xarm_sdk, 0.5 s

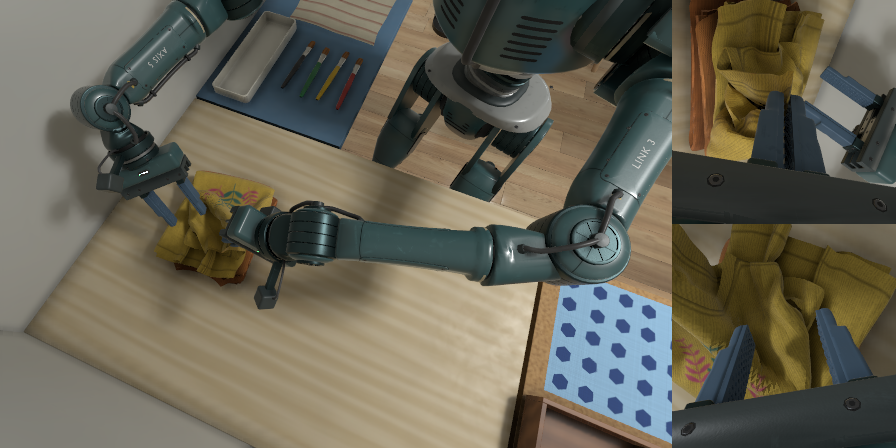R 627 -225 111, 9 51 -86, 86 -48 -19, 49. L 602 -105 149, 30 -66 -69, 29 -63 73, 3. Base. Camera 631 146 684, -29 -25 -93, -68 74 1
right.set_servo_cartesian([626.7, -224.7, 111.0, -167.4, -28.7, 54.9])
right.set_gripper_position(380)
left.set_servo_cartesian([602.5, -105.3, 148.7, 133.5, 0.2, 24.4])
left.set_gripper_position(27)
base.move(0.0, 0.0, 0.0)

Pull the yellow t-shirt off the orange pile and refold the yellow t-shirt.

right.set_servo_cartesian([623.2, -222.4, 106.8, -170.9, -29.2, 57.4])
right.set_gripper_position(357)
left.set_servo_cartesian([602.6, -105.1, 148.6, 133.5, 0.2, 24.5])
left.set_gripper_position(0)
base.move(-0.1, 0.0, 0.0)
